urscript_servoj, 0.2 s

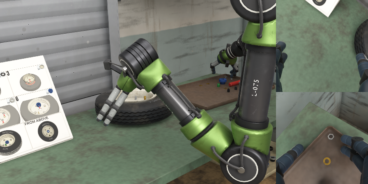R joints 31 38 60 42 -54 82, 759 -581 39, 49 -41 -77, -74 -67 -11, 70, tips 0 -44 146, 12 43 147, -12 43 147. L joints 24 -2 140 48 -93 106, 500 297 152, 58 10 -81, 43 -88 20, 126, tips 0 75 146, 12 -74 146, -12 -74 146. Torso joints 587. Base. Camera -339 933 505, 72 -63 -29, -66 -75 -4
servoj([0.5497, 0.6580, 1.0466, 0.7364, -0.9400, 1.4266]) # right
rq_move(114) # right
set_thumb([0.000, -0.044, 0.146]) # right
set_index([0.012, 0.043, 0.147]) # right
set_middle([-0.012, 0.043, 0.147]) # right
servoj([0.4242, -0.0408, 2.4388, 0.8392, -1.6235, 1.8414]) # left
rq_move(0) # left
set_thumb([0.000, 0.075, 0.146]) # left
set_index([0.012, -0.074, 0.146]) # left
set_middle([-0.012, -0.074, 0.146]) # left
set_torso([0.587])
set_base([0.000, 0.000, 0.0000])

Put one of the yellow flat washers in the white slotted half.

servoj([0.5287, 0.6606, 1.0243, 0.7240, -0.9018, 1.4368]) # right
rq_move(113) # right
set_thumb([0.000, 0.074, 0.146]) # left
set_middle([-0.012, -0.073, 0.147]) # left
set_base([0.000, 0.000, 0.0002])
